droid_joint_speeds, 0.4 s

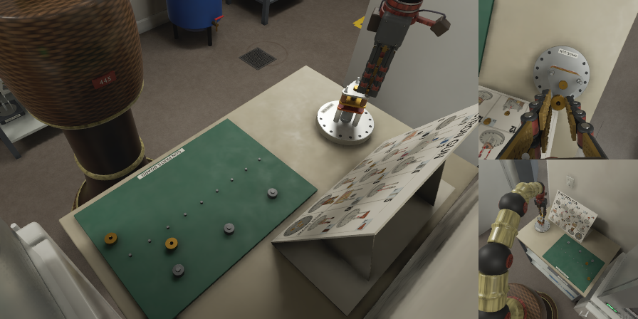R joints -33 54 20 50 0 56 -168, 682 430 160, 0 0 -100, -37 93 0, 22. Torso joints 411. Base. Camera 935 -236 666, -45 44 -78, 68 73 2

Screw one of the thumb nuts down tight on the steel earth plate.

[0.00, 0.02, 0.00, -0.01, 0.00, -0.02, 0.00, 1.00, 0.000, 0.000, 0.000, 0.000]
